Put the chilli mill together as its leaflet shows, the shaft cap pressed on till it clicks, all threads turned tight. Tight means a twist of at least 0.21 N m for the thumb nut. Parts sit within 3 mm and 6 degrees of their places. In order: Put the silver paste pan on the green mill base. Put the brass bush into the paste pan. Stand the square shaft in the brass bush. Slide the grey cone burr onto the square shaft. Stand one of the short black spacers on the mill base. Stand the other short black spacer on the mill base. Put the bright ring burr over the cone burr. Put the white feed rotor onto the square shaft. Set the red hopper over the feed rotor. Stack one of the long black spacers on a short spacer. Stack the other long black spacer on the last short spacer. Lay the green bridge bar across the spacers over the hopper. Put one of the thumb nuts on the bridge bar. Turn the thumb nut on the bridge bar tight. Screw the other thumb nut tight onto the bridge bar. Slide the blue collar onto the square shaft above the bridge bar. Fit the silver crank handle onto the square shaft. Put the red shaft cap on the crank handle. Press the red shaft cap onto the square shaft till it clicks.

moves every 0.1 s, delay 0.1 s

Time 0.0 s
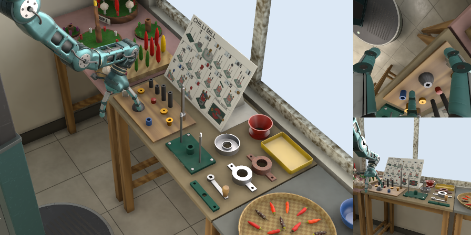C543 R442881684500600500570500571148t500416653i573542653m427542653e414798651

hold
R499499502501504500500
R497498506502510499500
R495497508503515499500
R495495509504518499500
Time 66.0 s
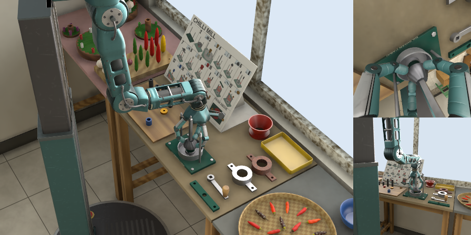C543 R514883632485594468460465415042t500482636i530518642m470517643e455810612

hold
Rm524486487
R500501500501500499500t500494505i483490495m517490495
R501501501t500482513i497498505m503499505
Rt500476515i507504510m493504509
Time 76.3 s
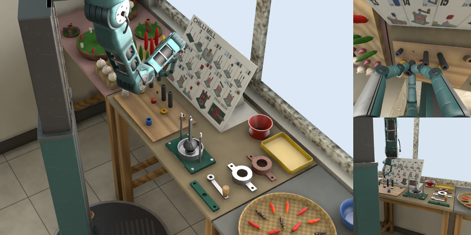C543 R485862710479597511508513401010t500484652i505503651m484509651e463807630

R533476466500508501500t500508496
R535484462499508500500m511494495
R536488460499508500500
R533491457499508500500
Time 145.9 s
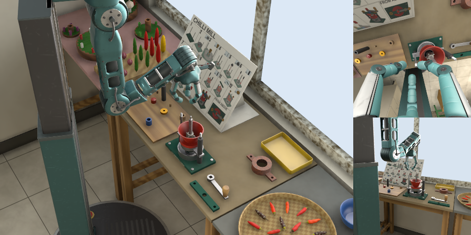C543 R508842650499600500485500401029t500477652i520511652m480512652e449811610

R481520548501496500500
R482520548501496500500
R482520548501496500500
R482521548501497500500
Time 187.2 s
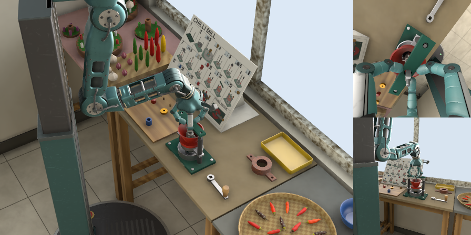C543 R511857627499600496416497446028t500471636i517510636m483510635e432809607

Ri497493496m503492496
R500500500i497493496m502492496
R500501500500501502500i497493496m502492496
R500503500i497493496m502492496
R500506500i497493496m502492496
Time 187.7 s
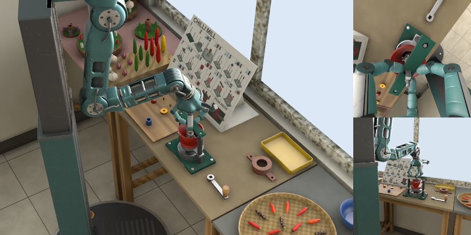C543 R511858627497600496415496447028t500471636i517510636m483510635e433809607

R500509500500500501500i497493497m502492497
R499509500i497493497m502492497
R500507500i497493497m502492497
Ri497493496m502492496
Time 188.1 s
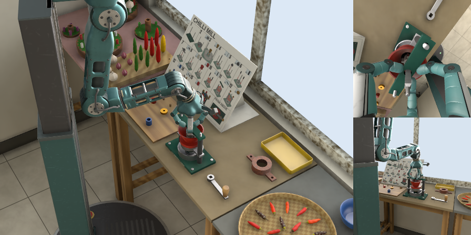C543 R510861627496600496415494447028t500471636i517510636m483510635e433809607

R500501500i497493496m502492497
Ri497493496m502492497
Ri497493496m502492497
R500500500t500508497i497495498m503495498
Rt500503499i499498499m501498499
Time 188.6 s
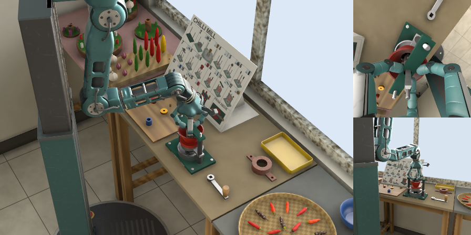C543 R511862627496600496415495447028t500471636i517510636m483510635e433809607

Rt500500501i501500500m499500500
Rt500499502i501501500m499501500
Rt500498504i502501500m498501500
Ri503502500m497502500
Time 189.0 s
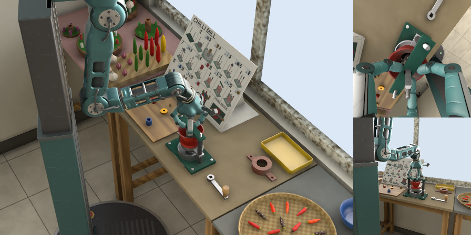C543 R511862627496600496415495447031t500470638i517510636m482510635e433809607

Rt500495507i507504500m493504500
Rt500492510i513508506m488507506
Rt500493507
Rt500496502
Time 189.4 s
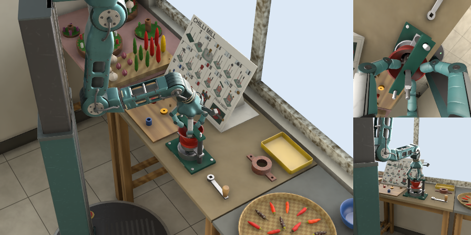C543 R511862627496600496415495447049t500463647i526515639m474515638e433809607

Rt500500497m497502502
Rt500499497
Rt500503494
Rt500502496
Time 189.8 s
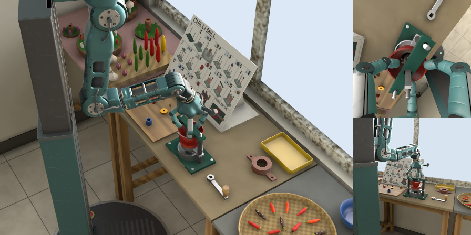C543 R511862627496600496415495447057t500461645i531518642m469518642e433809607

hold
hold
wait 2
R500492500
R500485500
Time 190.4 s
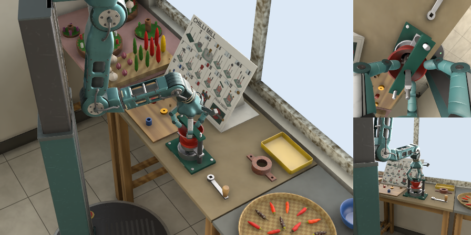C543 R511862627496600496415495447056t500464642i531518642m469518642e433809607

R500482500
R500484500
R500490500
R500496500
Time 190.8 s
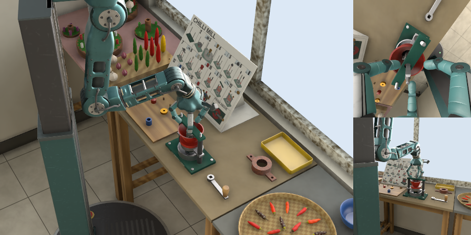C543 R510856627496600496415495447056t500464642i531518642m469518642e434809607

hold
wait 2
Rt500494504i505503504m494503504
Rt500479511i518511511m481511511
Rt500463511i532519511m467519511
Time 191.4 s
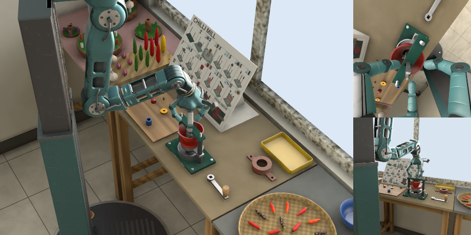C543 R510855627496600496415495447058t500462643i532519643m468518642e434809607

Rt500461506i532518507m468518507
Ri525514500m475514500
Rt500487498
Rt500496499
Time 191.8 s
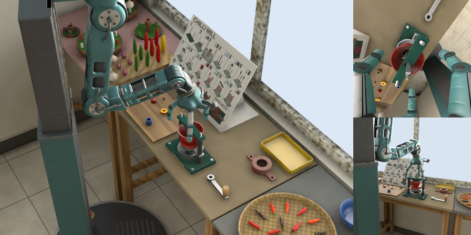C543 R510855627496600496415495447140t500420653i567539654m433539654e434809607

Rt500498500
Rt500499500
hold
R500499500500499500500
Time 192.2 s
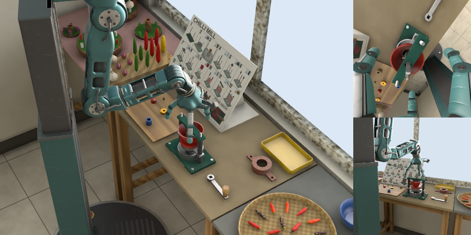C543 R510855627496600496415495447148t500415653i572542652m427542652e434809607

R500496501500493499500
R501492502500486499500
R501490504501482500500
R501490506501481500500
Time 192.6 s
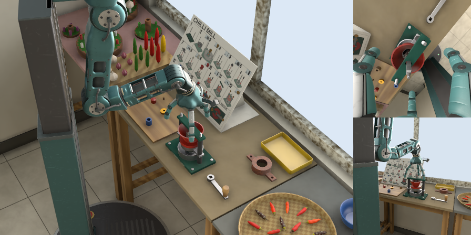C543 R510853627498600495421495439148t500415652i572542652m427542652e435809607

R500491510501482500500
R501492515501482500500
R501495521501482501500
R502498528501482501500
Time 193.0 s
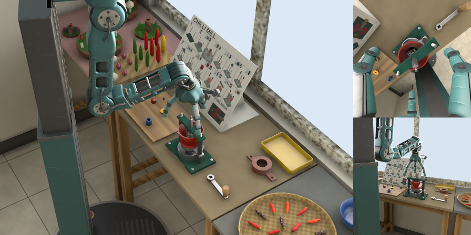C543 R511849632499600496440496420148t500415652i572542652m427542652e439810608

R503501538501483500500
R503505547501484500500
R500508552502486500500
R497510552502487500500t500503500i497498500m503498500
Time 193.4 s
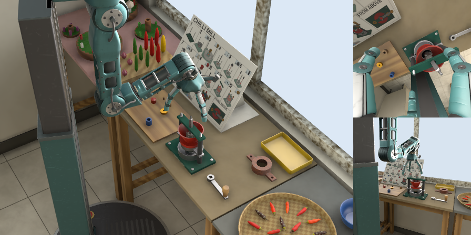C543 R512849647499600497463497407148t500415652i572542652m427542652e447811609

R492510545501489500500t500509500i492496500m508495500
R487510536501490500500t500512500i489494500m511494500
R483509530502490500500t500511500i490494500m510494500
R480509526502490500500t500508500i490494500m510494500
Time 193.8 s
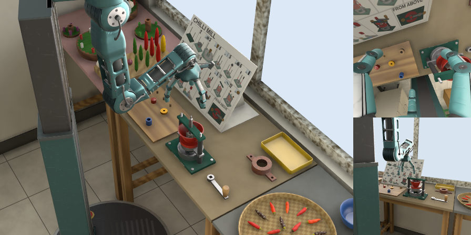C543 R509854666500600497479497402135t500424653i565538653m435538653e453811612

R478508522501491500500t500506500i490494500m510494500
R477509519501491501500t500505500i490494500m511494500
R478512515501492501500t500506500i490494500m510494500
R480516512501493500500t500507500i490494500m511494500
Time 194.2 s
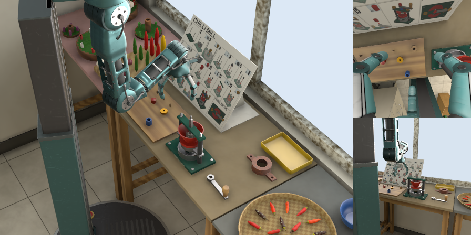C543 R500857676500600499493499400110t500433653i553531653m447531652e453811613

R482517510501494500500t500508500i490494500m511494500
R483518508501495500500t500509500i490494500m510494500
R487518506501496500500t500509500i490494500m510494500
R491519505t500509500i490494500m510494500
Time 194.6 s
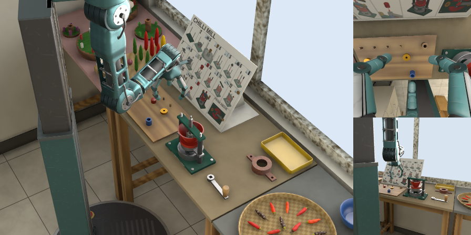C543 R492864680500600499503499400085t500442653i541524653m459524652e451811612

R494520504500498500500t500509500i489494500m510494500
R495520503500498500500t500511500i489494500m510494500
R496517502t500512500i495497500m504497500
R496515502501499500500t500512500i495497500m504497500
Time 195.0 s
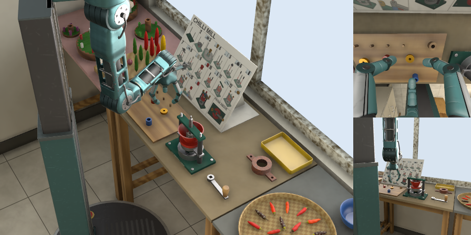C543 R489873682500600499506499400059t500454653i529517653m471517653e451811612

R497513502t500513500
R499510501t500502499i495497499m504498499
R500508500t500505498i491495497m510494497
R500508500t500504500i500500499m501500500
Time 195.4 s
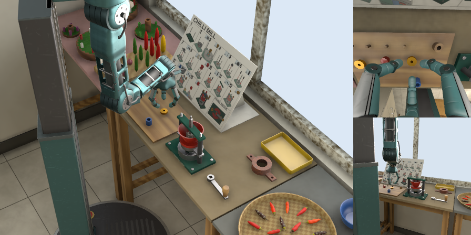C543 R488878683500600500507500400043t500468653i524514653m475515652e451811612

R499507500500499500500t500507499i496498499m504498499
R500506500t500499501i504503502m496502502
R500505500t500501500i501501501m499501500
R500505500t500500501i504502501m497502501
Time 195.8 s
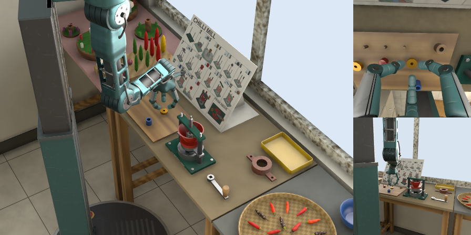C543 R488881683500600500508500400034t500472652i521512651m479512651e451811612

hold
R500503500
hold
hold
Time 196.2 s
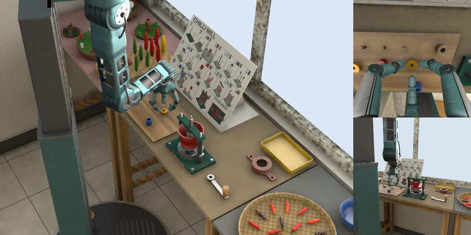C543 R488883683500600500508500400039t500472653i524514652m476514652e452811613

R500500500
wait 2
R500508500
R500514500500500501500t500503500i498499500m502499500
R500514500t500506500i496498500m504498500
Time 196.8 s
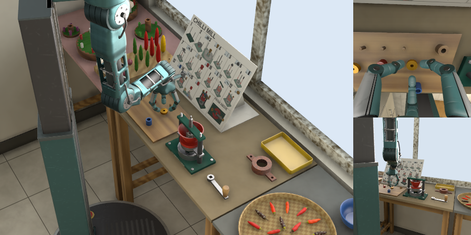C543 R487885683500600500508500400039t500472653i525514652m476514652e452811613

R500510500
R500506500t500506500i496498500m504498500
Rt500505500i496498500m504498500
Rt500506500i496498500m504498500
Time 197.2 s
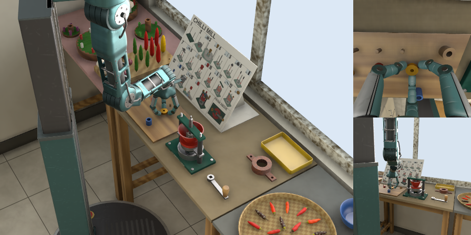C543 R488889683499600500508500400030t500478653i521512652m480512652e453811614

Rt500500499i496498500m501500500
Rt500502499i499499499m502499499
Rt500505497i495497497m506496497
Rt500509497i492495496m511494495
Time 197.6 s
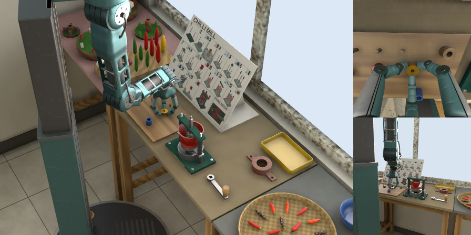C543 R488889683499600500508500400026t500480653i518511653m480511653e453811614

Rt500508497m509495496
Rt500507498i493496497
hold
R500499500
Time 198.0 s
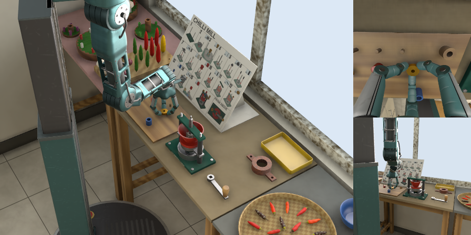C543 R487889683499600500508500400024t500482653i518510652m481511652e453811614

R500494500e500495500
R500487500e500487501
R500480500e500480501
R500479500e501478501
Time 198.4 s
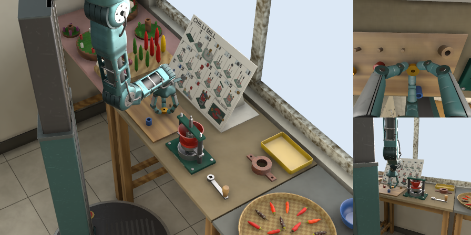C543 R488886683499600500508500400024t500482653i518510652m481511652e453808614

R500484500e500482501
R500492500
hold
hold
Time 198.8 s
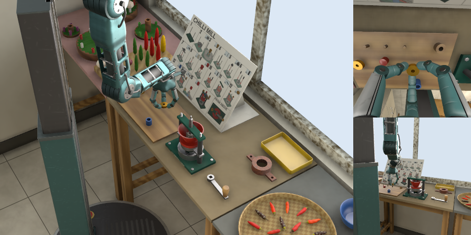C543 R487880683499600500508500400024t500482653i518510652m481511652e453801614

R502482496
R505464490
R509456482499501500500
R513459474499502500500t500507497i492496497m510494496
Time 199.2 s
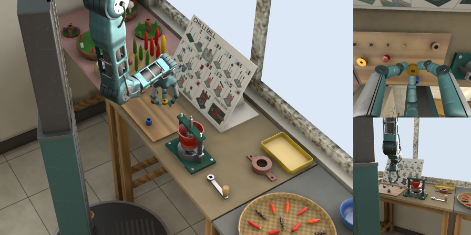C543 R489872681500600500508500400024t500482653i518510652m481511652e451802612

R517463467t500508496i491495496m511493495
R519467463500502500500t500509495i490495495m512493494
R520471461t500509496i490495495
R521474459499501501500i490495495
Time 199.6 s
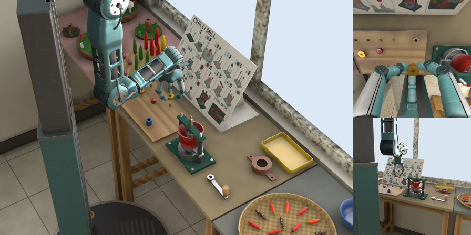C543 R495856669500600501505501400023t500482652i518510652m481511652e446801607

R522477458499501501500i490495496
R523478458499502500500
R523479457
R523481456499502500500
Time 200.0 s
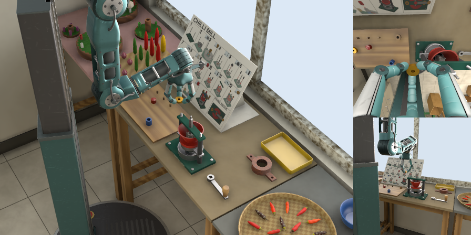C543 R504846651499600501503501400023t500482652i518510652m481511652e445801608

R524483455
R524486455499502500500
R524493454
R524503456499502501500
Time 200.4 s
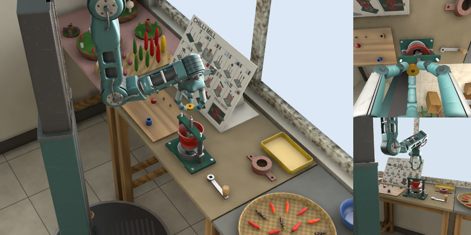C543 R513839632499600500500500400023t500482652i518510652m481511652e451802610

R519517465
R513528476499501500500
R506527488
R502520496
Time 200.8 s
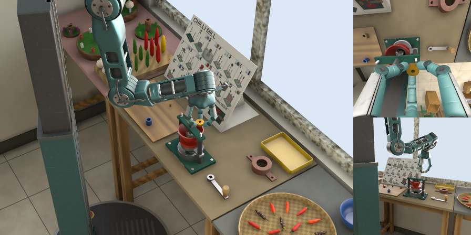C543 R521845617498600500498500400023t500482652i518510652m481511652e457801609

R500511500
Rt500506497i493497497m508495496
Ri493497497m508495496
Rt500506498i493497497m508495496
